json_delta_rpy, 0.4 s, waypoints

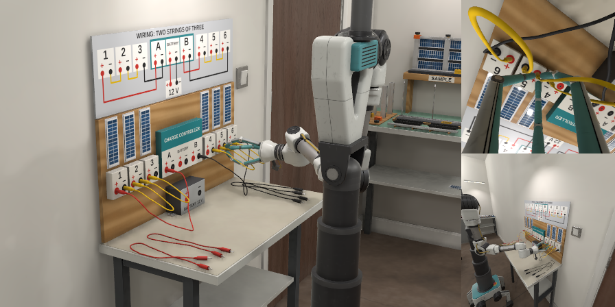R 614 -433 965, 100 0 -9, 0 100 0, 12, tips 0 -13 200, 11 6 200, -10 6 199. Base. Camera -625 1631 1631, 49 -83 -27, -86 -51 0

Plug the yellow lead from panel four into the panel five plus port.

{"arm": {"position": {"x": 1.9, "y": -0.7, "z": -0.3}, "rotation": {"roll": 0.1, "pitch": -2.9, "yaw": 0.0}, "grip": 0.00, "thumb": {"thumb_x": 0.0, "thumb_y": 7.5, "thumb_z": 0.0}, "index": {"index_x": -5.5, "index_y": -3.3, "index_z": 0.0}, "middle": {"middle_x": 4.0, "middle_y": -3.0, "middle_z": 0.0}}, "base": {"forward": -0.1, "left": 0.2, "turn_left": 0.0}}
